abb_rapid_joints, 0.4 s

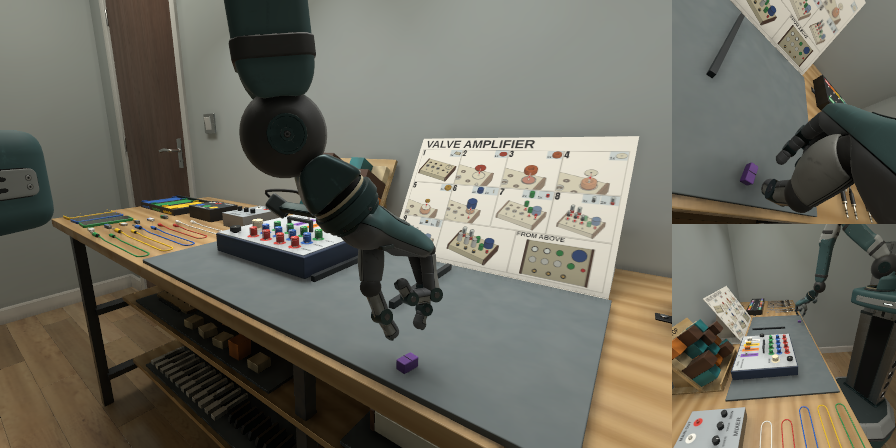R joints 64 39 135 -35 -16, 256 -395 70, -12 -15 -98, 63 -78 4, 11, tips 15 29 124, 16 66 125, 6 43 74. Torso joints 700. Base. Camera -104 -406 266, 94 23 -23, 24 -97 -1
MoveAbsJ [64.2,39.5,134.8,-34.8,-16.4], vmax, fine, tool0;
g_MoveTo 10.6;
Set_thumb [15.0,28.9,123.7];
Set_index [15.8,65.8,124.5];
Set_middle [6.4,43.1,73.5];
Set_torso [699.5];
Set_base [0.0,0.0,0.0];

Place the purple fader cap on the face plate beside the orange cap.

MoveAbsJ [63.5,40.7,133.7,-35.1,-19.5], vmax, fine, tool0;
g_MoveTo 17.6;
Set_thumb [14.7,24.0,124.6];
Set_index [15.1,70.2,125.2];
Set_middle [6.4,43.1,74.0];
